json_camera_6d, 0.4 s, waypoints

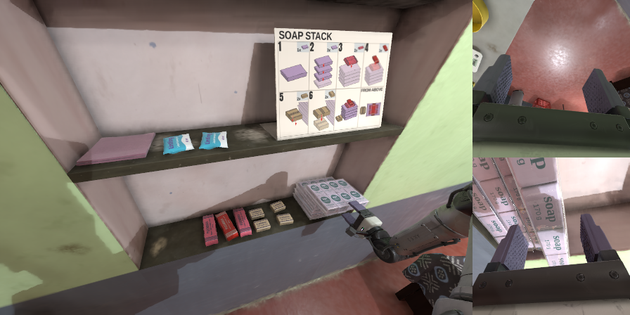R 505 233 696, -21 -53 82, 0 -84 -54, 70. L -506 317 75, 0 84 54, 74 -37 57, 94. Head -42 33. Camera 716, 0 -84 -54
{"right": {"position": [0.505, 0.233, 0.696], "rotation": [-0.977, 0.118, -0.177, -0.004, -0.843, -0.538], "gripper": 0.070}, "left": {"position": [-0.506, 0.317, 0.075], "rotation": [-0.675, -0.402, 0.619, 0.738, -0.367, 0.566], "gripper": 0.094}, "head": [-0.740, 0.576]}

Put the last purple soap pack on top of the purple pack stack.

{"right": {"position": [0.506, 0.206, 0.675], "rotation": [-0.977, 0.117, -0.181, -0.001, -0.842, -0.540], "gripper": 0.070}, "left": {"position": [-0.506, 0.317, 0.075], "rotation": [-0.675, -0.402, 0.619, 0.738, -0.368, 0.566], "gripper": 0.094}, "head": [-0.740, 0.576]}
